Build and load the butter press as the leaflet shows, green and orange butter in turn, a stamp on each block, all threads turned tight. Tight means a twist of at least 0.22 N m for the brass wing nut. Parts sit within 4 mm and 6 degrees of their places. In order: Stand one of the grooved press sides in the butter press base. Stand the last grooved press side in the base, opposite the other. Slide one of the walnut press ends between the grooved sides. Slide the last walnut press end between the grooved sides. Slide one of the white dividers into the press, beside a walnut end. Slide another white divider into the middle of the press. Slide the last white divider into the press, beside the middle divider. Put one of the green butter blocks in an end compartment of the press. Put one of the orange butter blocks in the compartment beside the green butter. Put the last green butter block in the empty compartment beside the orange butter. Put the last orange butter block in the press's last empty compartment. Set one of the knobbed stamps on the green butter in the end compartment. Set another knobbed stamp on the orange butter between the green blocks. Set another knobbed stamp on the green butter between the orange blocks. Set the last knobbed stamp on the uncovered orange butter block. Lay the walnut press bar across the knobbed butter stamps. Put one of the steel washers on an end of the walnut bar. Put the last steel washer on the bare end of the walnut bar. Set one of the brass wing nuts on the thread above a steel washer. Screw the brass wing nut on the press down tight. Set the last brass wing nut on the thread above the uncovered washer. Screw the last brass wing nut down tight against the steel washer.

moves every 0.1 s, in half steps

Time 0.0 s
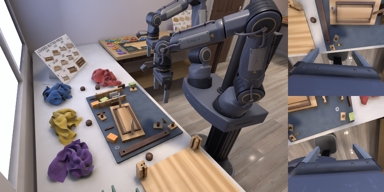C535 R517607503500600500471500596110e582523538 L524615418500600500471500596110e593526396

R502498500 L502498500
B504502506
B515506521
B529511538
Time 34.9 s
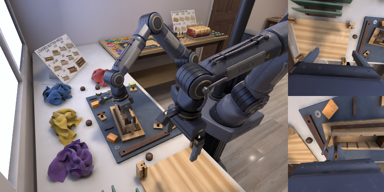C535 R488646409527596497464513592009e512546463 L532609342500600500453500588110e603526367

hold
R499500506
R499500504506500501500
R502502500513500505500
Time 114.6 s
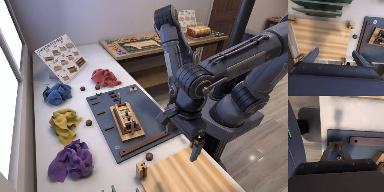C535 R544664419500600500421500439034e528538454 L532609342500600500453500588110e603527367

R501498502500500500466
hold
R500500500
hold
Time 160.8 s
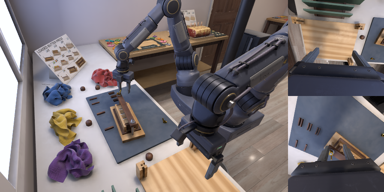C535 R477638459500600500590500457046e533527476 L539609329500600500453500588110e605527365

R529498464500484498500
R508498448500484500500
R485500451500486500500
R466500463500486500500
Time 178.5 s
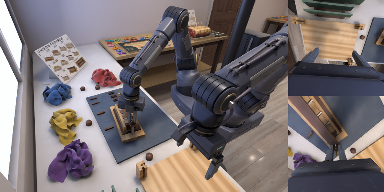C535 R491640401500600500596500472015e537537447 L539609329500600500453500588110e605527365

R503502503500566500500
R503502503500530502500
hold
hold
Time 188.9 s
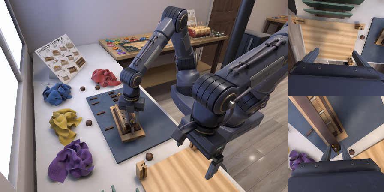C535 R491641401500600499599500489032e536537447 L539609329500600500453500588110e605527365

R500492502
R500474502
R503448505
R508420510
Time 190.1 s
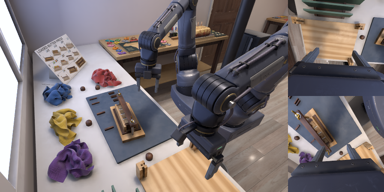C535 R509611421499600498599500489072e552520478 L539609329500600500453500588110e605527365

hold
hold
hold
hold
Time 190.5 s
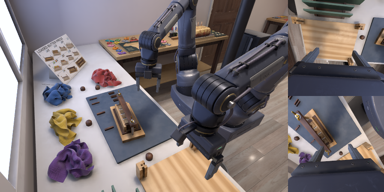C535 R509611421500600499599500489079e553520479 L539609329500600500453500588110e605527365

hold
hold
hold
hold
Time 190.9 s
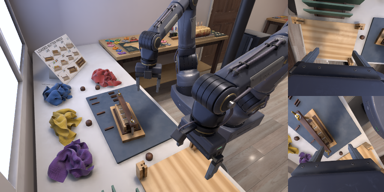C535 R509611421500600499599500489079e552520479 L539609329500600500453500588110e605527365

hold
hold
hold
hold
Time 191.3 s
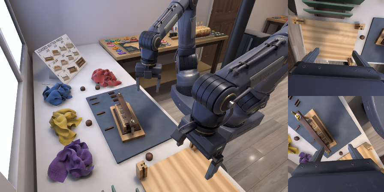C535 R509611421500600499599500489079e552520479 L539609329500600500453500588110e605527365

done
